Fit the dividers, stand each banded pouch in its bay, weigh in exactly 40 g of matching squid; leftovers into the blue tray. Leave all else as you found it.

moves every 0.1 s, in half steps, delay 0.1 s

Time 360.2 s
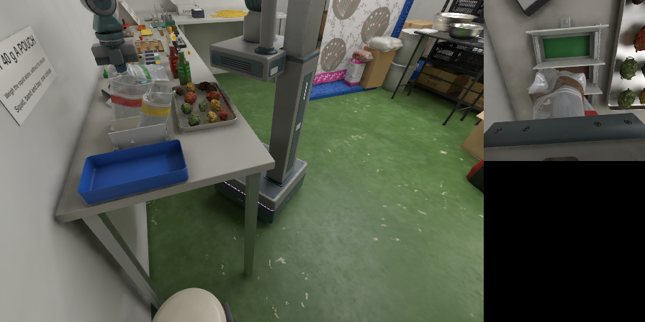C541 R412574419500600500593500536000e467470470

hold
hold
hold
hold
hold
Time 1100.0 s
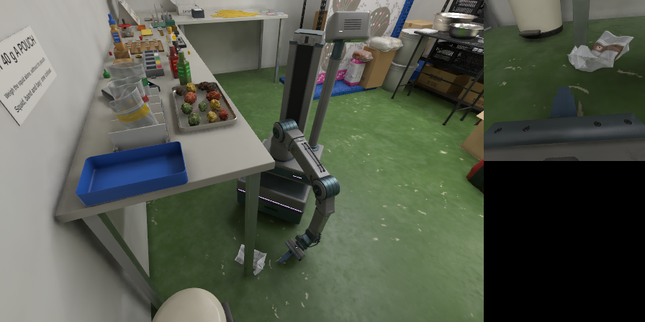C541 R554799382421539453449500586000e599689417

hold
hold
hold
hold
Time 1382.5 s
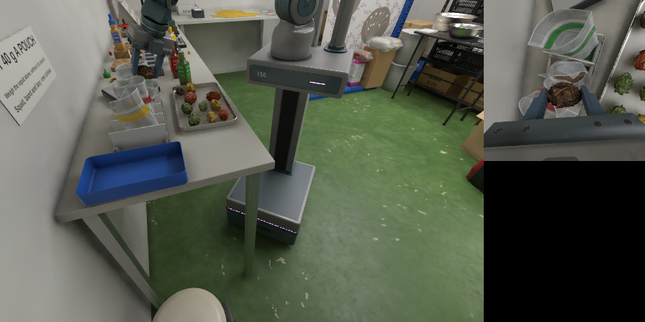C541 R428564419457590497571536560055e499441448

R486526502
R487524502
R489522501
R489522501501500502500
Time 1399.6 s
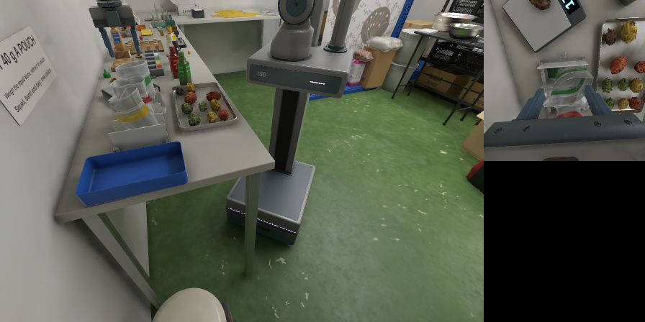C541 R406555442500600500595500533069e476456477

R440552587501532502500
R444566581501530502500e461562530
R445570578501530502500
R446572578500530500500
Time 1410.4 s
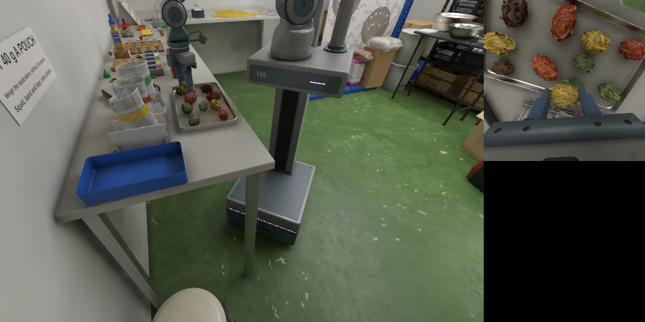C541 R451584444500600500570500428046e488446455

R418484572502462499500
R414482568502460499500
R409482561500460500500
R406488549500460500500
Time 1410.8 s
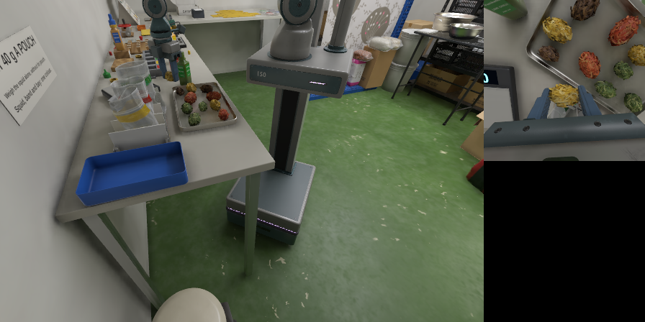C541 R433580458500600500587500451046e483449468

R400496541501460502500
R396504536501460502500
R397508538500462500500
R399510539500462500500
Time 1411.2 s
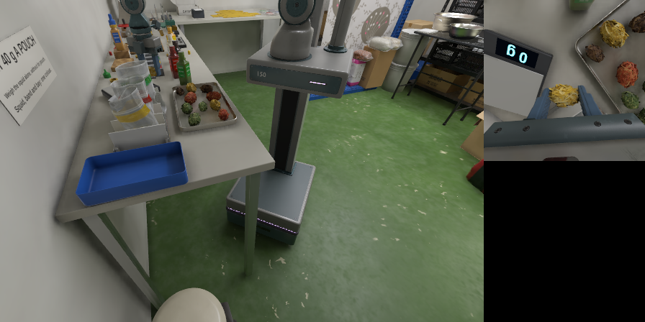C541 R413580466500600500597500477046e475458477

R398512537501460502500
R398512537501460502500
R400512537500462500500
R412510534498466501500
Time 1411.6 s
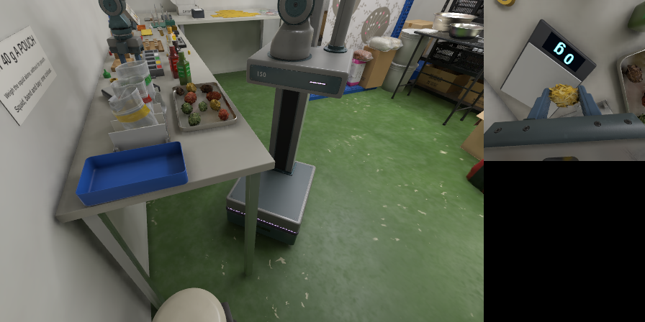C541 R392582474501600500600499505046e465473483

R430508526499474503500
R461502515501484502500
R485500505
hold
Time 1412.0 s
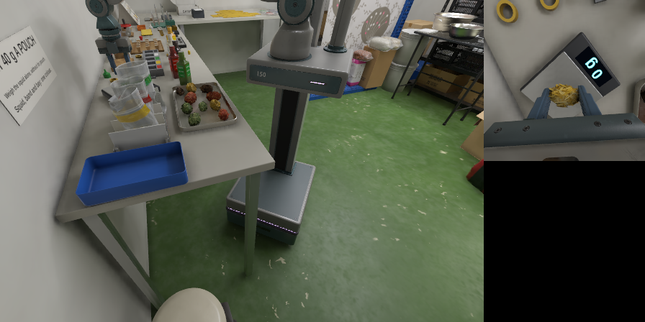C541 R380584479500600500598500521046e459487486

hold
hold
hold
R500522500
R501544502
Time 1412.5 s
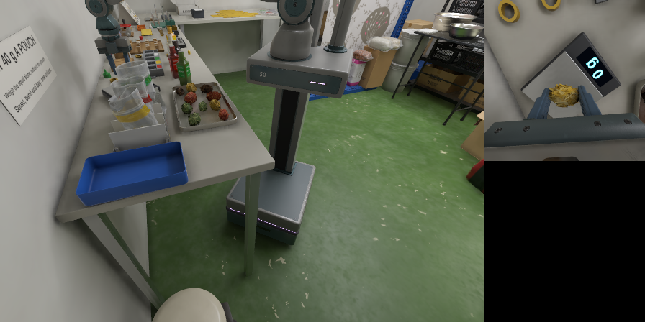C541 R380584478500600500598500521046e459487485

R501558502
R501550502500500500512
R503530501
hold
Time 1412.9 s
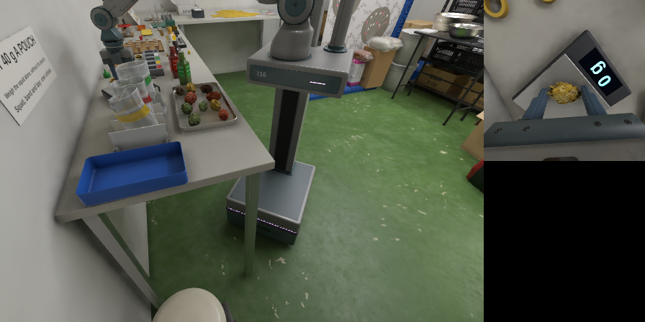C541 R380594479501600500598499521058e457493485

R500500500
R500500500
hold
hold
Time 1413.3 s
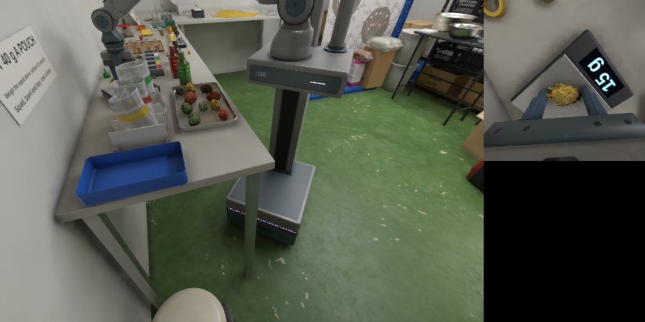C541 R380595479500600500598500521058e457494485

hold
hold
hold
hold
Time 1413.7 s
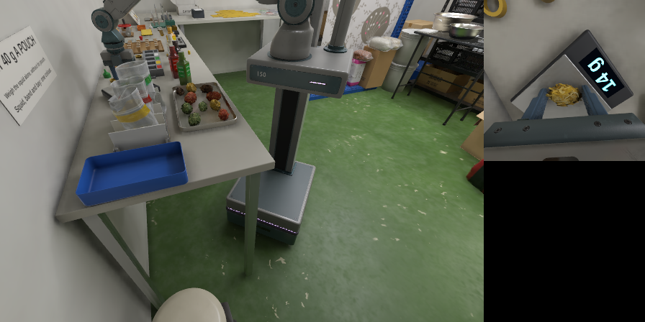C541 R380595479500600500598500521058e456494485

R500466500e510480509
R503436501500502500500
R512430502501512502500
R524454500500524500500
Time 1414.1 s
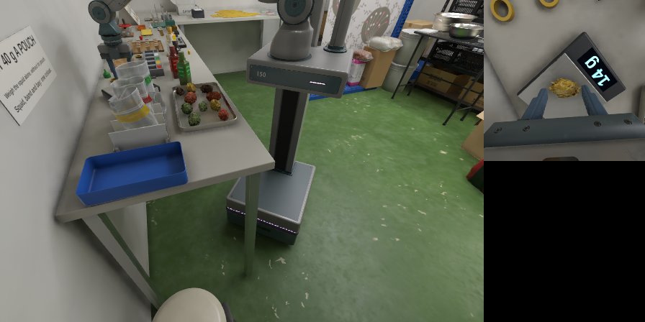C541 R380587479500600500598500520058e458490486

R528476499500534500500
R530488500500540500491
R532496497500540500500
R532498499500540500500
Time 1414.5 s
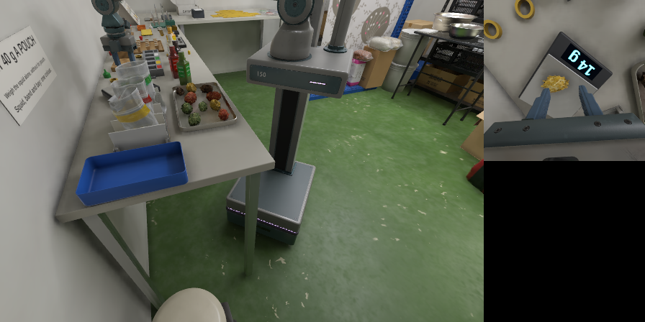C541 R386582479500600500600500496049e462481486

R532500499500540500500
R533498501500542500500
R534498498499542498500
R534498498498540501500
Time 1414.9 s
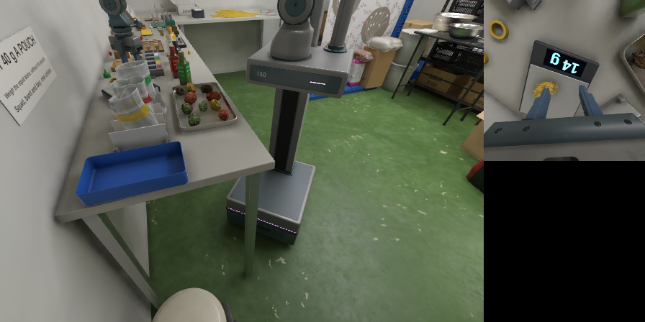C541 R393582479500600501594500467049e465474484

R535500500500540500500
R535498500500540500500
R534498498500540500500
R534500498500540500500
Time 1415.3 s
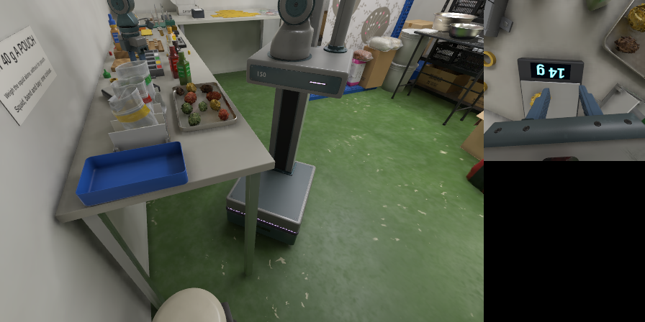C541 R400582479500600500581500442049e468468482

R534498498500540500500
R534498498499540498500
R534498498499542498500
R533500501500542500500
